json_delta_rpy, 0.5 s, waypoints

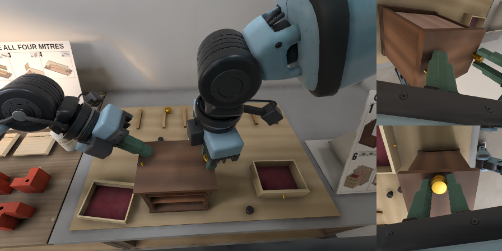R 365 -58 197, -1 1 -100, -98 -18 1, 24. L 391 79 190, 0 -68 -73, -1 -73 68, 0. Base. Head -3 50. Camera 184 -4 520, 64 -3 -77, -5 -100 0

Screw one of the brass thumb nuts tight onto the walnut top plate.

{"right": {"position": {"x": 1.0, "y": -0.1, "z": 0.0}, "rotation": {"roll": 0.1, "pitch": 0.1, "yaw": -0.2}, "grip": 0.35}, "left": {"position": {"x": 0.0, "y": 0.9, "z": -8.9}, "rotation": {"roll": 1.0, "pitch": 0.4, "yaw": 0.0}}, "base": {"forward": 0.0, "left": -0.1, "turn_left": 0.0}, "head": {"pan": -0.1, "tilt": 0.0}}
